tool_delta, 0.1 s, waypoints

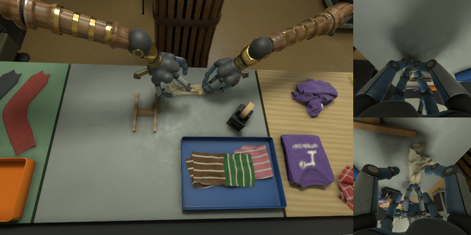R 50 704 444, 48 88 6, 52 -33 79, 96, tips 0 -58 179, 58 0 179, 0 57 179, -57 0 179. L 200 769 472, -54 84 -10, 71 38 -60, 4, tips 0 12 179, 14 -1 180, -1 -11 181, -13 -1 180. Base. Camera 800, 6 93 37, 100 -7 0

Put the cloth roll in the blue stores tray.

R499500500500500500501t500500500i500500500m500499500r501500500 L499502498501501502496t500475484i463501472m501538470r539501471 B500501500
